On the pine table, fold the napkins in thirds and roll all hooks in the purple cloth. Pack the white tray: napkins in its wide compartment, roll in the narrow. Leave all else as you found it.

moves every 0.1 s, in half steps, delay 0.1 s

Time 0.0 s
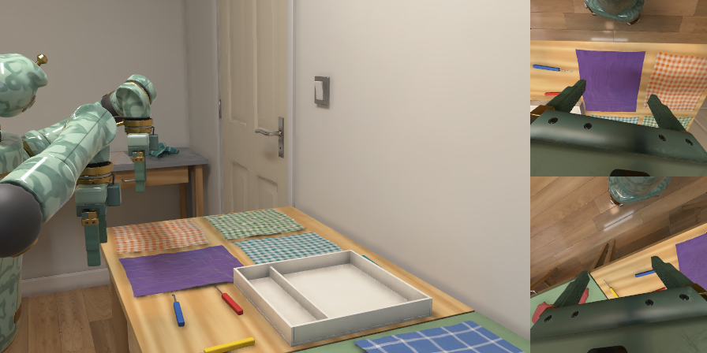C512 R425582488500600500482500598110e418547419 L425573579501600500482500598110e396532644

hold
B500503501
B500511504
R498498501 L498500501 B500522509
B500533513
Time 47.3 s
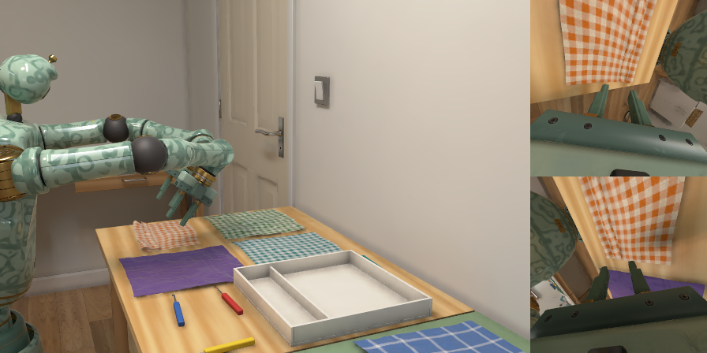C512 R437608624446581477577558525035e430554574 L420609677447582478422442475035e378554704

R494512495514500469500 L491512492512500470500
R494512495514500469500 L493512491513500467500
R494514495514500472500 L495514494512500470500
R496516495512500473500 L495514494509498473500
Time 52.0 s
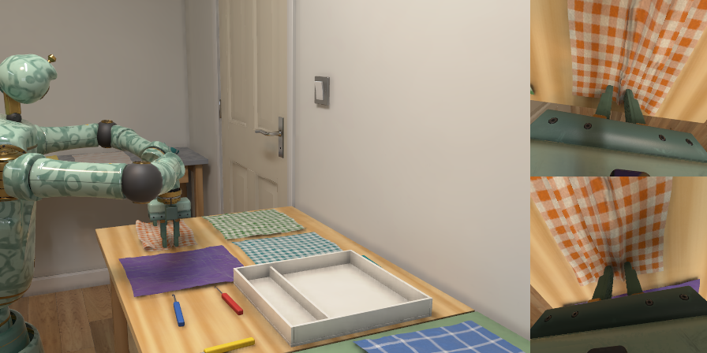C512 R434626622499600500595501532021e432565551 L417626673501600500405501467021e365561723

hold
R500506500500500500497 L500506500500500500497
hold
L497504500
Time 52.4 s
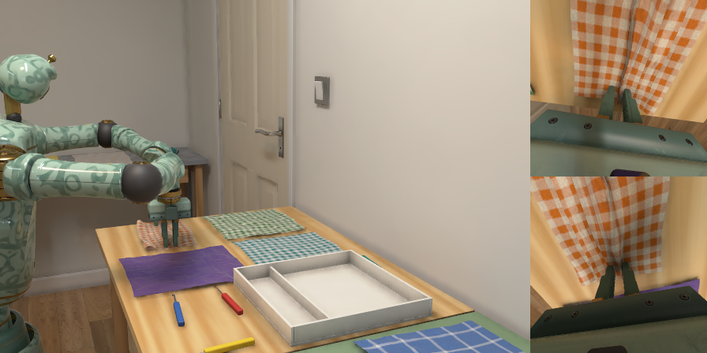C512 R434626622499600500595501532015e432565551 L417626673500600501405501467015e365561723

R500504500
R500504500502500499497 L500506500498500501497
hold
R502504499500500500497 L498506501500500500497
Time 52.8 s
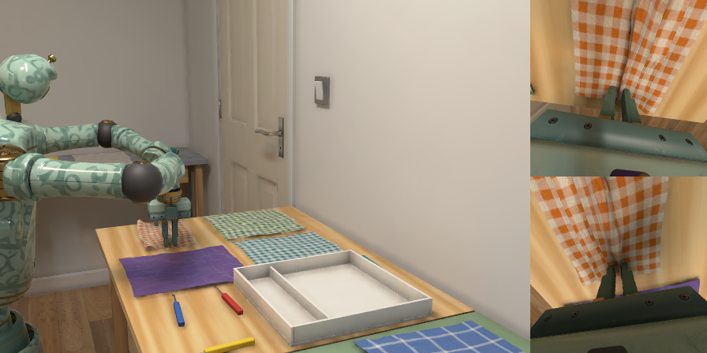C512 R434626622500600500595500532012e432565550 L417626673500600500405500467012e365561723

hold
L497504500501500502503
R500506500
R500506500502500499497 L500506500498500501497
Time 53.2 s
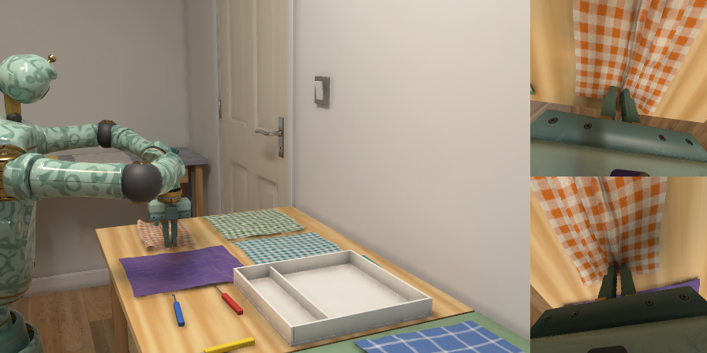C512 R434626622499600500595501532009e432565550 L417626673500600501405500467011e366561723

hold
R500504500500500500505 L500506500500500500497
hold
R500506500500500500497
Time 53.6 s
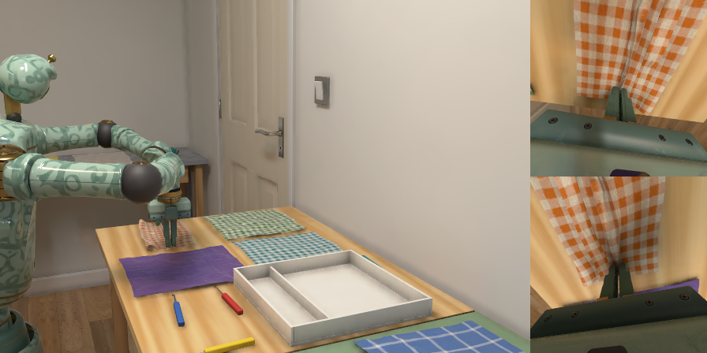C512 R434626622499600500595500532006e432565550 L417626673500600500405500467002e365561723

L500504500
hold
L500506500
R500504500
hold
R500504500500500500507
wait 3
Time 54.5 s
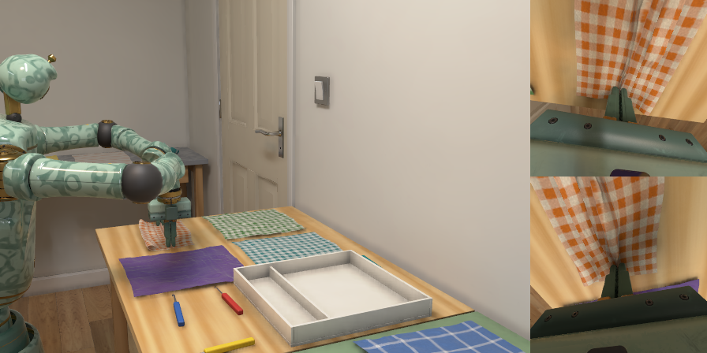C512 R434626622500600500595500532002e432565550 L417626673500600501405500467002e365561723

hold
R499490498500498500500 L494490499
R496476498 L490476497500498500500
R495466496500498500500 L489466496
R495464496500498500500 L489462496500498500500
R496464498500498500500 L492464496
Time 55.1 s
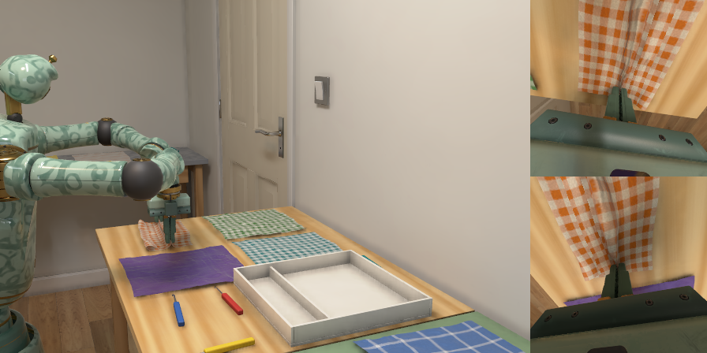C512 R434621621499600500594500534002e432561550 L415621673500600501406501467002e364558724

R496464498500498500500 L493464498498498501500
R497464500 L493462498
R499462498500498500500 L494460499500498500500
R499462498 L494462499
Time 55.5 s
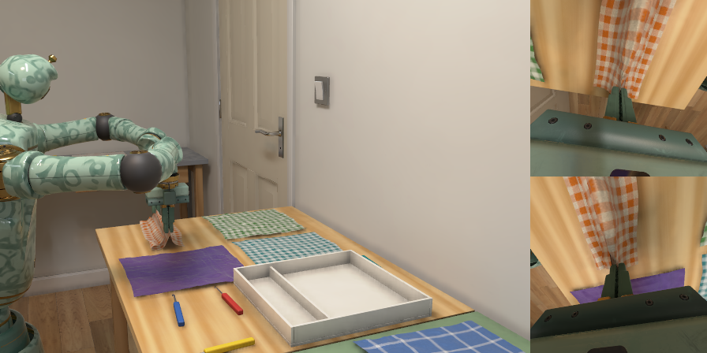C512 R433614621500600500594500535002e432557549 L414613672500600500406500465002e363553724

R499462498499498498500 L497462500500498500500
R500460500499496498500 L499462498
R500460500 L500460500501498502500
R503460500 L500460500501498502500
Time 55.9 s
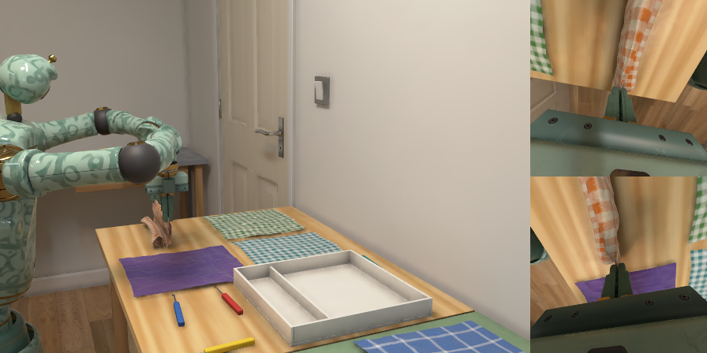C512 R433605621500600500593500537002e431551549 L413605672500600500407500464002e363548724

R503460500500498500500 L500458500500498500500
R504458502 L500458500500498500500
R506458501500498500500 L501456502
R507458502 L501456502500498500500
